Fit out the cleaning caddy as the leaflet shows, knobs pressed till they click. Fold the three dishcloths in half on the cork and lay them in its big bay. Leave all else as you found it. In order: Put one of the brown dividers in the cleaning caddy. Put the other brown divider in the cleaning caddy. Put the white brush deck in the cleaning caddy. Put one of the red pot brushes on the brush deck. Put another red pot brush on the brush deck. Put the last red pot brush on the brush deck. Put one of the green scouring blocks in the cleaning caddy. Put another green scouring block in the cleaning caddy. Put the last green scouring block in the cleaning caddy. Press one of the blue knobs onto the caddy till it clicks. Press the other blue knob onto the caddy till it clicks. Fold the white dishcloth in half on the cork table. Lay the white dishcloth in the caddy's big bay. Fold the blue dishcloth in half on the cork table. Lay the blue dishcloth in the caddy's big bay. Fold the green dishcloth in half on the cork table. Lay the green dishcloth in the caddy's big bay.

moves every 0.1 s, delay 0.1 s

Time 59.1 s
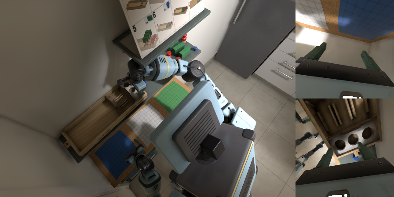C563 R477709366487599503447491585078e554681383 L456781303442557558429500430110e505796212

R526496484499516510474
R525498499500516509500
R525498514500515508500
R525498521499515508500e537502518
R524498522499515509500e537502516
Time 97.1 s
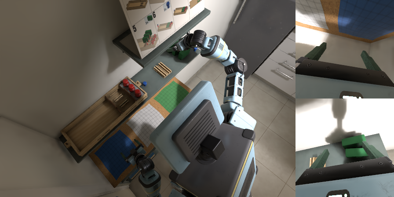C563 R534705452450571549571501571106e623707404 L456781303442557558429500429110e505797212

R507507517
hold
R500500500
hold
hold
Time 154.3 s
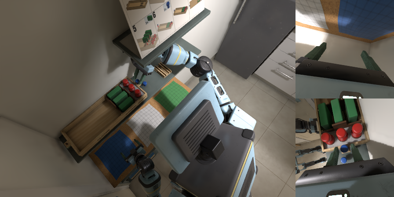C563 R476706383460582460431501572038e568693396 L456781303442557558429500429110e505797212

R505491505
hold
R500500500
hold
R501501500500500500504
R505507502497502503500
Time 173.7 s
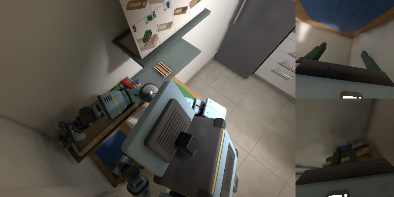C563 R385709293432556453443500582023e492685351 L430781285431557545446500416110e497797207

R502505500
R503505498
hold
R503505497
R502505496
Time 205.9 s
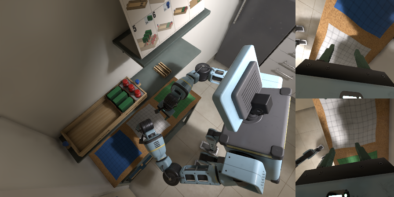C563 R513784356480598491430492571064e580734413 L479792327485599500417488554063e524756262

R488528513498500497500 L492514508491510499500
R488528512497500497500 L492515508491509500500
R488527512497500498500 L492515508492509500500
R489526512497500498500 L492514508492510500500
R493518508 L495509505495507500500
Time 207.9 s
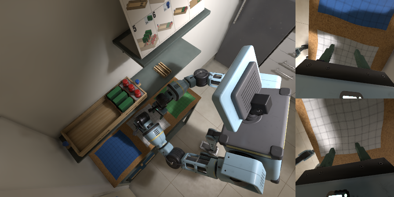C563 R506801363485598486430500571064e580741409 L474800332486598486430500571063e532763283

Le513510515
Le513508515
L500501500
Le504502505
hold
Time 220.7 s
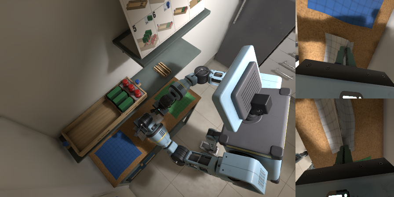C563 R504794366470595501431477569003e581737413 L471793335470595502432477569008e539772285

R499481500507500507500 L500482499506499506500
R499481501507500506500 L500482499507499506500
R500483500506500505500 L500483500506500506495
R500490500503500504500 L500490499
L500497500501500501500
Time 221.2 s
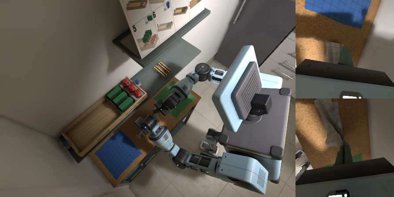C563 R504785366460591511434463566003e581732414 L471785335460591511434463566000e540774282

hold
hold
hold
hold
R500500500 L500500500
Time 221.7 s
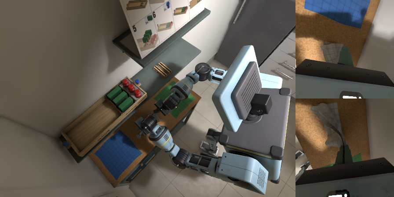C563 R504785366460591511434463566003e581732414 L471785335460591511434463566000e541774282

hold
hold
L510502496506501503540
L521504493513503506540
L526506490515503507540
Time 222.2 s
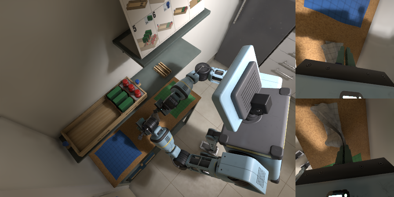C563 R504785367460591511434463566003e581732414 L475786333457588520437455563020e545781278

L526505491515503506540
L526509493514504505529
L526512494513504505500
L527513495512504505500
L525512496511505504500e537518481
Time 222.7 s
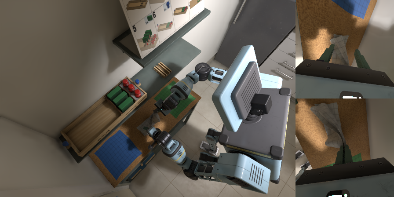C563 R504785366460591511434463566003e581732414 L490790330450574545447433553064e565795264

L515507497
L505502499502501501500
hold
L500501500
hold
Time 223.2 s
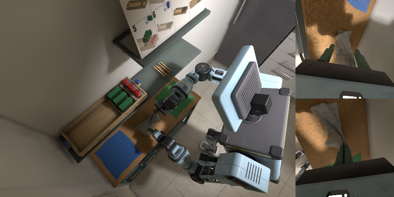C563 R504785366460591511434463566003e581732414 L494792329450571550451429550064e571797261

hold
L501505503506497499492
L501509505512494499500
L502511505515492500500
L502510505515492500500
L503510504514492500500
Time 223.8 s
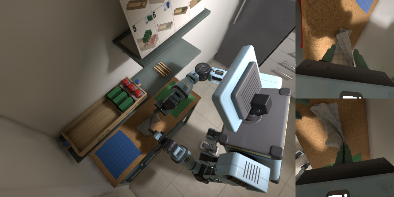C563 R504785366460591511434463566003e581732414 L495796331445560558446422530056e581800262

L502510504514493500500
L502510504515493500500
L502509504514493500500
L502506502508495500500
L501502501503498500500e508500505
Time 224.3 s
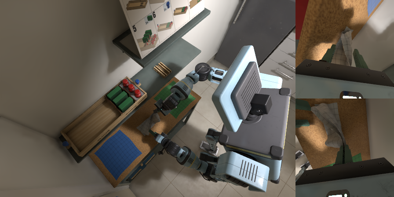C563 R504785366460591511434463566003e581732414 L496801333438546563443418504056e594802264

hold
hold
L495501505
L490501510
L488501513
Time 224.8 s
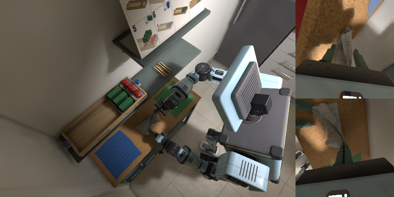C563 R504785366460591511434463566003e581732414 L494801335438545564443418503056e592802266

L488502512
L488502512
L488501512
L489501513e490497513
L490501512e492497512
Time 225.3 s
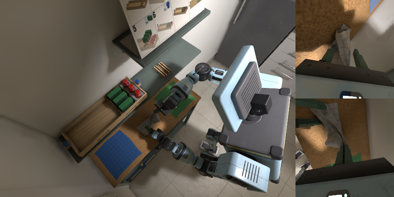C563 R504785366460591511434463566003e581732414 L487802342438546564443418504056e586800272

L493501507e494497507
hold
hold
hold
L500499500499500500468
hold
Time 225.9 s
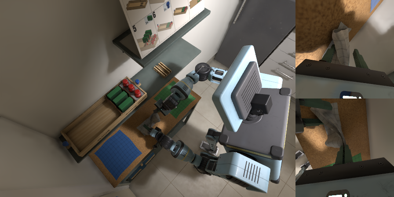C563 R504785366460591511434463566003e581732414 L486802344438546563443418504053e585800273

hold
hold
hold
hold
L500501500501500500490
L500501500500500500490
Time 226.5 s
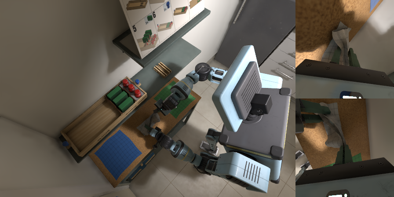C563 R504785366460591511434463566003e581732414 L485802344438546563443418504023e585800274

L500500499500500500490
L500499500500500500493
L500500500500500500493
hold
hold
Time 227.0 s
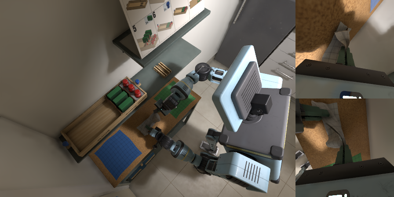C563 R504785366460591511434463566003e581732414 L486802344438546563443418504003e584800273

hold
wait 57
R499499501501500501500 L497494500494503498500
R498499502502500502500 L494487499489505496500
R498499502502500502500 L492484499487506495500
R498499502502500502500 L492485499486506495500
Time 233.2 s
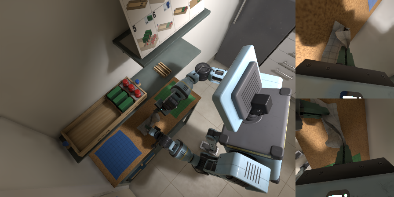C563 R503785367458590512435461565003e581732414 L484799344442554561441421515003e575797274

R497498502502500502500 L492485498486506495500
R497498502502500502500 L493485498486506495500
R498499502502500502500 L492486500486506495500
R498499503502500502500 L491486502486506495500e468480513
R497499503 L491486502486506495500
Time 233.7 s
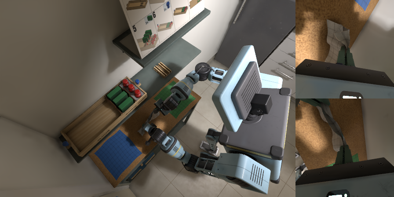C563 R502784368455588516436456564003e581731414 L479791343454574550438434541003e557789278

R497499503502500501500 L491486502487506495500
R497499502502500502500 L491486502487506495500
R498500502502500502500 L492487502487506495500
R499500502 L495491501492504497500
hold
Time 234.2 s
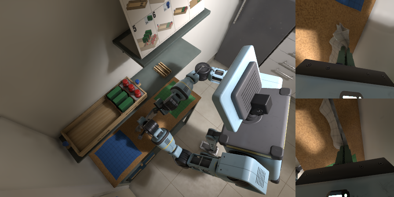C563 R500784369453586518438453562003e580731414 L475784344466588534438452562003e543776284

hold
L500500499500500500500
hold
hold
hold
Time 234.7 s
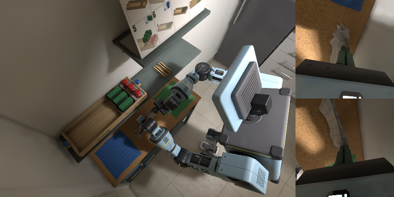C563 R500784369453586518438453562003e580731414 L475784344467588534438453563003e543776284

hold
hold
hold
R503505499501501501500 L502504498
R505509496 L505508496501499501500
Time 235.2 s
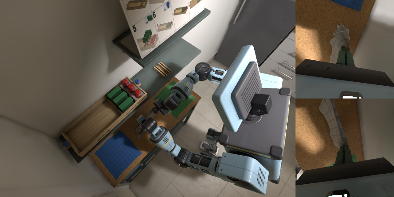C563 R500784369453586518438453562003e580731414 L475784344467588534438453563003e544777283

R506511495502500501500 L506511495502499502500
R506510495502500502500 L506510495502500502500
R506511495502500502500 L507510496502500502500
R506511495502500502500 L507510496
R507510494502500502500 L508511495502500502500
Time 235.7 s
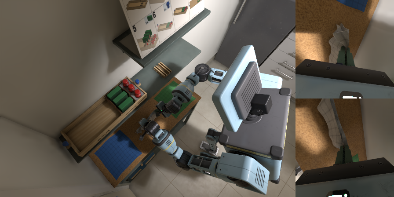C563 R504790367450584521440449561003e581735413 L478789342464586536439449561003e549783279

R509510494503500502500 L509511494503500503500
R510510494503500503500 L510511493503500503500
R510510493503500503500 L510510493503500502500
R509511493503500503500 L509510494503500502500
R509510493503500503500 L509511494502500503500e518512491
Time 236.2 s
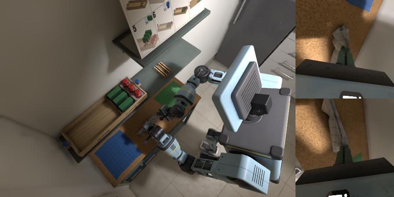C563 R509795363446581525442443559003e581738412 L483795338460582541442443558003e557790273

R510510494503501503500 L510511493502500503500
R510510494503500503500 L510510493503500503500
R509511494503500502500 L509510493503500503500
R509510493503500503500 L509510494503500503500
R509510493503500503500 L508509494503500503500
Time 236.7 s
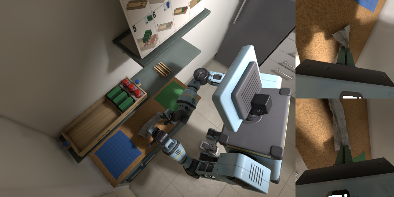C563 R514801360442576529445437556003e581742410 L489800335456578545445437555003e566795267

R509510494503500503500 L509510493503500503500
R509510494503500503500 L509510493503500503500
R509510493503500503500 L509510493503500503500
R509509493503500503500e495499491 L509510494503500503500
R509509494503500502500e493493490 L508509494502500502500
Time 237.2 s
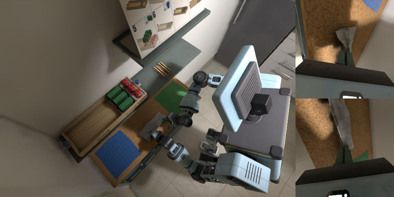C563 R519806356438571533449432552003e580745406 L493806331452573549449431551003e576799260

R505505497e495494493 L505505496501500501500
hold
hold
hold
R500500500 L500500500
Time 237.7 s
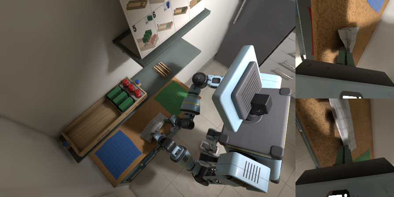C563 R520808355437570534450430551003e579744405 L495808330450571550450430550003e578799259

R500500500500500501514 L500500500500500500514
hold
hold
hold
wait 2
R503497497e497496497 L503498497
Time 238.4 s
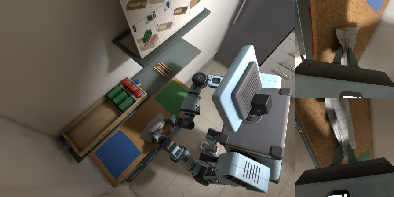C563 R521808355436569534451429551017e579744405 L495808330450571550450430550017e578799259

R506495494500500499500e495492495 L506495494
R508493492e495490495 L508494492
R508493491500500499500e495490495 L507494492
R507494492e496493495 L507494492
R507493493499500498533 L506493491498500499533
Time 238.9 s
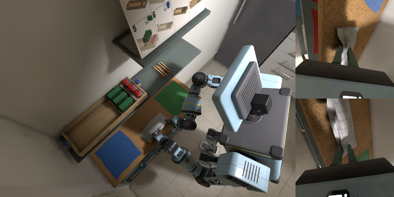C563 R524805352437570534450430551017e577739402 L498805327450571550450430550017e580800256

R506488493495500495500 L502488489493499496500
R505483494491500491500 L498483487488497494500e474494513
R505480495488500489500 L496480487485496493500e468491518
R505481496489500489500 L496481488485496493500
R503488497493500493500 L497488492490497495500
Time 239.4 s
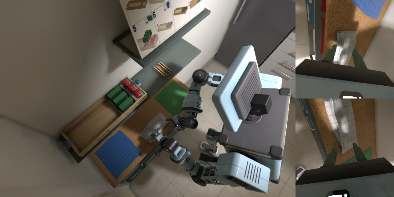C563 R527797349448582524441445559050e578735408 L499797320455583534442444559050e568796261

L499496496
L500500499
hold
R499501501499500499497 L499502501500500499497
R495507504495500495497 L496508502496500495500
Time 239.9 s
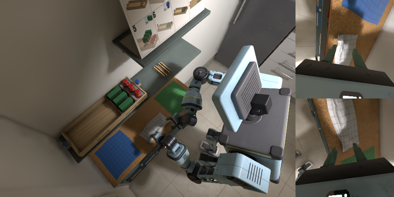C563 R528795348451585520439450561050e578734409 L498795319458586528439450561050e566795262

R491513507491500491500 L493514504491500491500
R489517508489500489500 L492517506489500489500
R489515508489500490500 L493516505489500489500
R494509504493500494500 L496509502493500493500
R498503502497500498500
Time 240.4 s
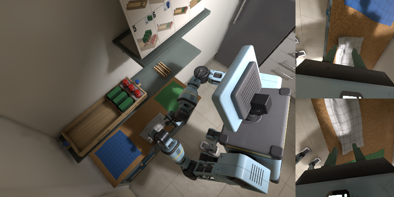C563 R523802351466594506433471568047e581738413 L495802321473595513432471568047e557791268

L500500500
hold
R500500500500500500495 L500501500500500500497
R500505500498500498500 L500506500498501498500
R499511500497500497500 L501511499496501497500
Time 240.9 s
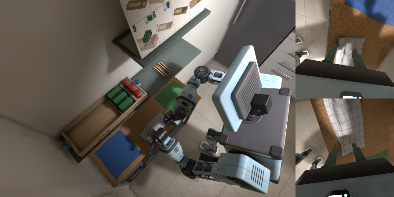C563 R523802351467594504432473568042e582739413 L495803321474596512432473568044e556790269

R499514500496500496500 L501513500496500496500
R499514499495499496500 L501514500496500496500
R499514500495499496500 L501513500495500496500
R499513500496500496500 L501512500495500496500
R499508501 L500508500
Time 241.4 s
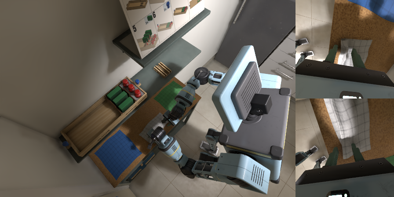C563 R522810351474597496430484570042e583744413 L495810320481598504431484570044e555789270

L500503500
hold
hold
R500500500500500500488 L500500500500500500486
hold
